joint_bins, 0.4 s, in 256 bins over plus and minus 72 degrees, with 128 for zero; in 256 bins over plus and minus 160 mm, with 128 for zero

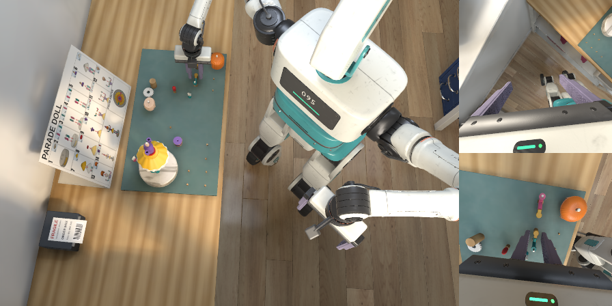R joints 76 114 -115 130 -112 58 157, 178 -460 47, -1 0 -100, -69 73 0, 31. L joints -18 133 41 113 -46 88 -136, 357 258 403, 0 0 -100, 0 -100 0, 128. Torso joints 389. Base. Camera 663 206 1436, -24 -23 -94, -73 69 2

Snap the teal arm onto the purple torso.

128 128 128 128 128 128 128 2 128 128 128 128 128 128 128 255 128 128 128 128
